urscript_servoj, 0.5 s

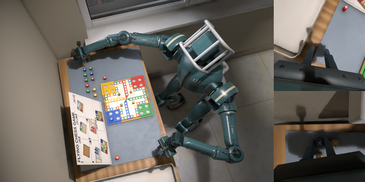R joints 96 48 -123 33 -85 77 85, 532 -632 31, -7 -35 -93, -99 17 1, 30. L joints 88 58 -81 112 -105 78 44, 510 233 111, 42 -9 -90, -18 -98 1, 32. Torso joints 247. Base. Camera 734 369 1576, -22 -33 -92, -81 59 -2
servoj([1.6783, 0.8314, -2.1448, 0.5709, -1.4799, 1.3362, 1.4892]) # right
rq_move(187) # right
servoj([1.5371, 1.0100, -1.4082, 1.9533, -1.8357, 1.3688, 0.7759]) # left
rq_move(181) # left
set_torso([0.247])
set_base([0.000, 0.000, 0.0000])

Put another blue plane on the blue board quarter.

rq_move(255) # right
